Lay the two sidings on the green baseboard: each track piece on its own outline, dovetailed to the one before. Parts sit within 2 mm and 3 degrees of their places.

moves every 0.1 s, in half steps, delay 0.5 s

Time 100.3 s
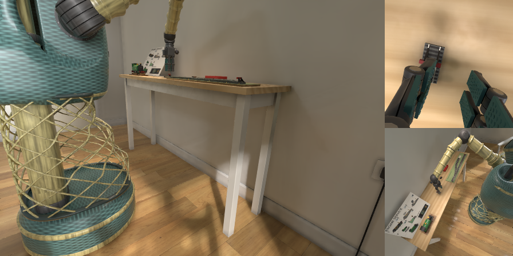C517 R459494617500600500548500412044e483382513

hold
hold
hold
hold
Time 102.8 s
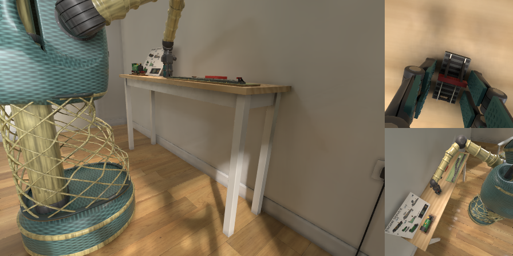C517 R456506622500600500552500414044e482389520

hold
hold
R500490500
R499478498
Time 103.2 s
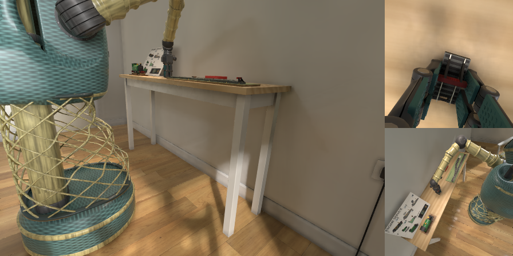C517 R456506622500600500552500414031e482389521

R504460492
R510450484500504500500
R523452468501510502500e516470457
R536462449500514500500e526470444
R551478428498520501500e529468432
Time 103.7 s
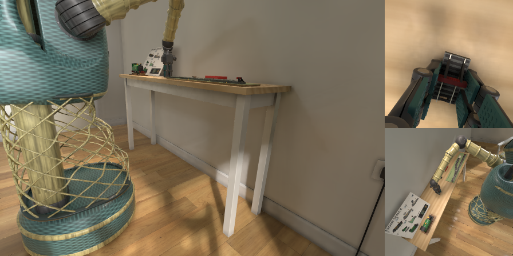C517 R456504622500600500552500414031e481388520

R560492412498526501500e529466424
R566498404498528501500e531468417
R572498402500528500500e529470413
R572500402500528500500e527474412
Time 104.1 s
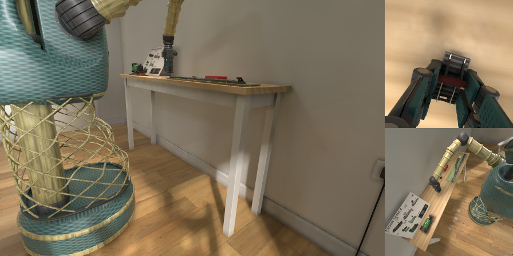C517 R459496618500600501548500412031e482382514

R569500401498528501500e523476413
R569498401497528499500e519478414
R569498401497528499500e517480413
R569500401498528501500e515484414
